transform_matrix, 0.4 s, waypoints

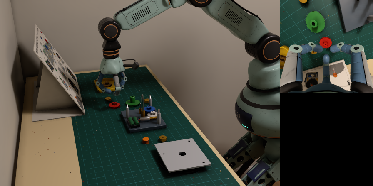R 583 4 56, -2 0 -100, 81 59 -1, 22, tips 0 -19 133, 16 9 132, -16 9 132. Base. Camera 779 1306 621, -20 -90 -40, -97 23 -3
matrix: -0.586 0.810 -0.017 0.583 0.810 0.586 0.005 0.004 0.013 -0.011 -1.000 0.056; gripper: 0.022; thumb: 0.000 -0.019 0.133; index: 0.016 0.009 0.132; middle: -0.016 0.009 0.132
base: 0.000 0.000 0.000

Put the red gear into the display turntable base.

matrix: -0.600 0.800 -0.006 0.586 0.800 0.600 -0.001 -0.001 0.003 -0.006 -1.000 0.037; middle: -0.017 0.009 0.132
